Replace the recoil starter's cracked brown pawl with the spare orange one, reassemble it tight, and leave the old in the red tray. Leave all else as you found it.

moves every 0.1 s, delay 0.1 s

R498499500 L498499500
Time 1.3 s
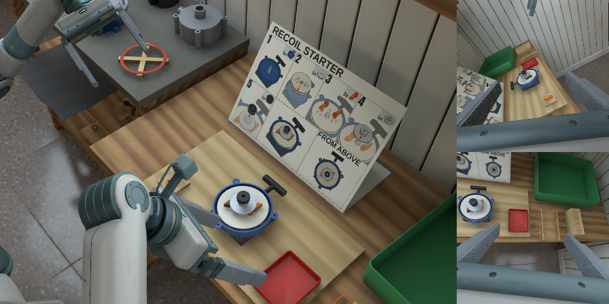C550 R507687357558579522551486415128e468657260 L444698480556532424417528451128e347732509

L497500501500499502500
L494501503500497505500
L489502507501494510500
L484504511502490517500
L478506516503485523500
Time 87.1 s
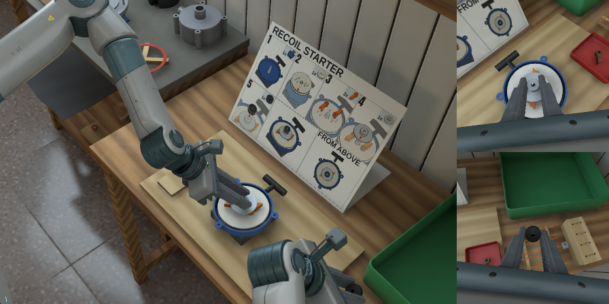C550 R562725356560577522534500406029e512686258 L515747423564577506510500400023e429658482

hold
hold
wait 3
L498496500
L497491501
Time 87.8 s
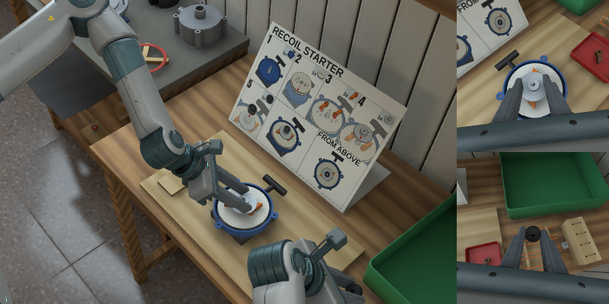C550 R562725356560577522534500406029e512686258 L515748423564577506510500400040e429658482

L495483501
L491476503500499500500e492480500
R496499503497497500500 L485469508500497501500
R494499507493492500500 L479464516500495501540
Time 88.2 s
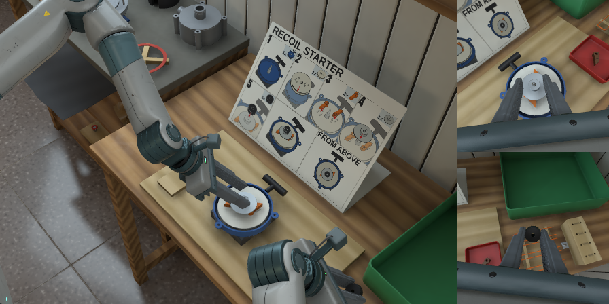C550 R562725356560577522534500406029e512686258 L513742424564577507510500401040e427655482

R489500514487484499500 L471463527499493502540e468471514
R484501521481476498500 L464465536499491502540e460473519
R479503529475467498500 L459470544499489503540e455477522
R476503533470460498500 L455477548499488503537e452483524
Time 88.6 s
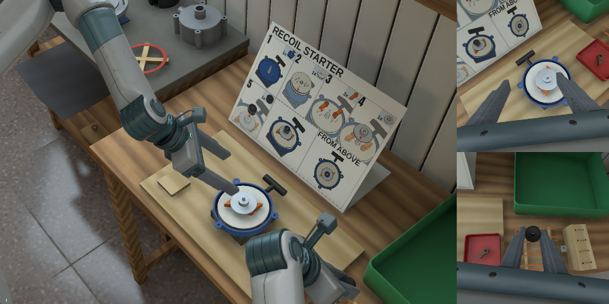C550 R558726360557580521551486415029e514685262 L504731432562578511518499402106e418645486

R474503536468455499500 L453485552500487503500e450490526
R473503537468453499500 L451491553500487502500e449496526
R471504537469451500500 L450495554500487502500e447501526
R471503538471450500500 L451497553500487502500e446504525
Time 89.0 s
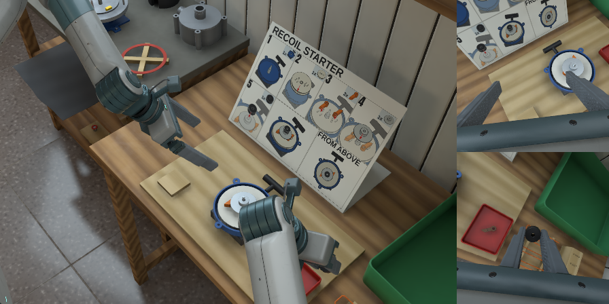C550 R550728372548586517583462459029e518680274 L489726449557580519532499405128e401641495

R472503537472449500500 L455498549500488502500e449506521
R472503537474449501500 L460499542500489501500e455507517
R473503537475448501500 L470499532500491501500e466506512
R473504537476448502500 L478499522e476505508
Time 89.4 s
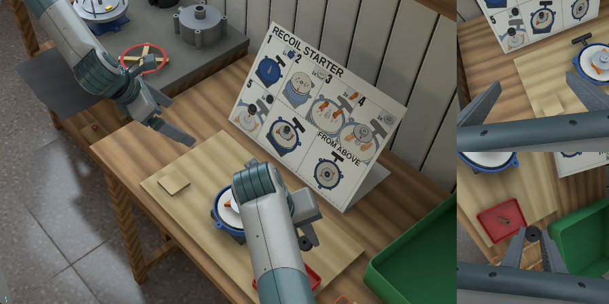C550 R541729384539591514588459524029e521674288 L475725465553580526544499410128e383642503

R473504536478447502500 L488499512
R473503536479446503500 L494499505501498500500
R472503536481445503500
R472503536482445504500
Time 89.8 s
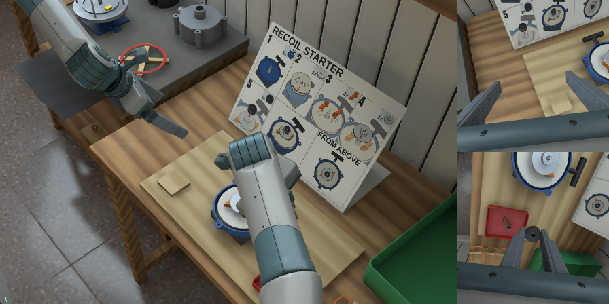C550 R533730397528595510557475578029e522670303 L471725469552581528548500412128e377643505

R472503536484445504500 L499498499500500500500
R473503536485444504500
R474504535487444505500
R475505533488443506500
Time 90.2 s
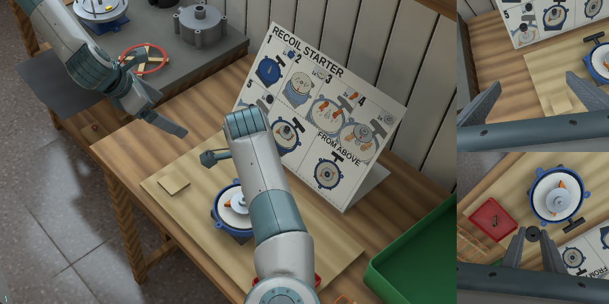C550 R524732409518598506499494600029e520669318 L471725469552581528548500412128e377643505

R477508529490443506500
R480510525492444507500
R483513520493447507500
R486514516495452506500
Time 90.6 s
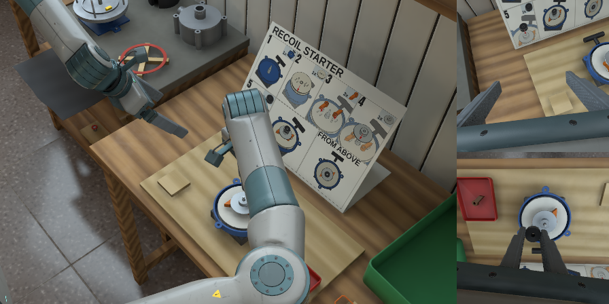C550 R517735419507600503440502580029e518671331 L471725469552581528548500412128e377643505

R488514511497461505500
R492514507498472504500
R495510504499483502500
R498507501
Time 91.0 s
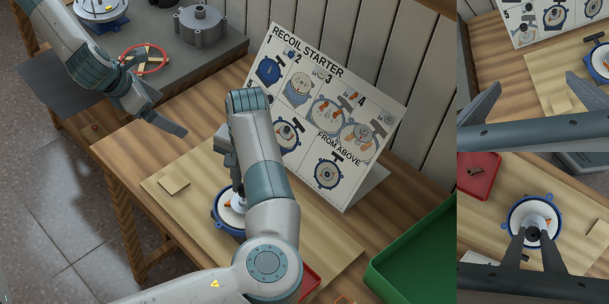C550 R513740423501600500412500548029e517675337 L471725469552581528548500412128e377643505

R499504500
R499502499500499500500
hold
hold
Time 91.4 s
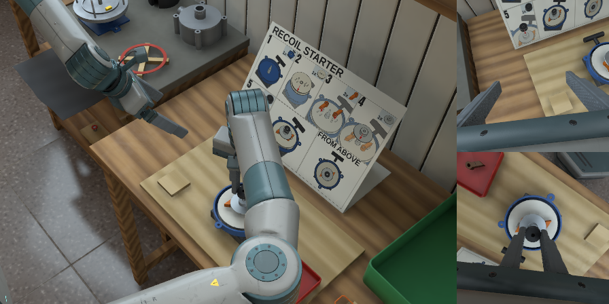C550 R513741423500600500410500543029e516676338 L471725469552581528548500412128e376643505

hold
hold
L500499498
R501499497 L501499497
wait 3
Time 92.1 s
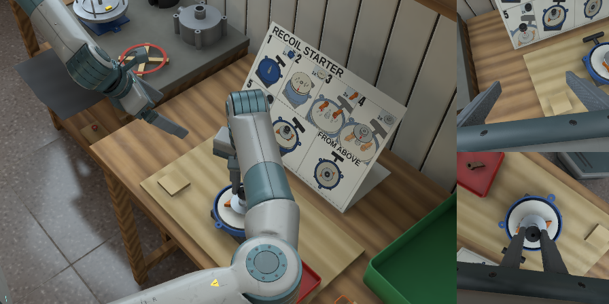C550 R513741423500600500410500543029e516676338 L471725469552581528548500412128e377643505

hold
R499499498500499500500
R499500499500493501500
R499502499500484501500
R499503500500482501500
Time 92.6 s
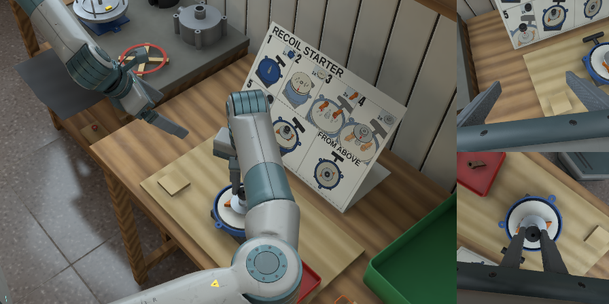C550 R513742423500600500408500540029e516676338 L471725469552581528548500412128e377643505

R498505500500485500500
R498505499500491500500
R499506499
R500506499
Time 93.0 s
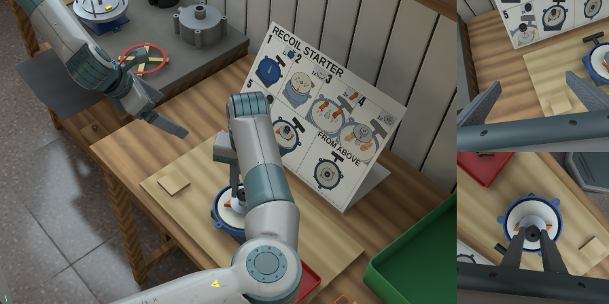C550 R513743423499600500403499524029e516678338 L471725469552581528548500412128e377643505

R500505499
R499504499
R500499499
hold
hold
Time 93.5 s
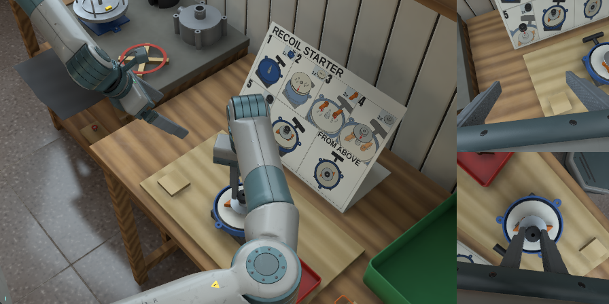C550 R513745423499600500403499524029e516679338 L471725469552581528548500412128e377643505

hold
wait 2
R499499499501522499500
R499499499501544499500
R499499499500562500500
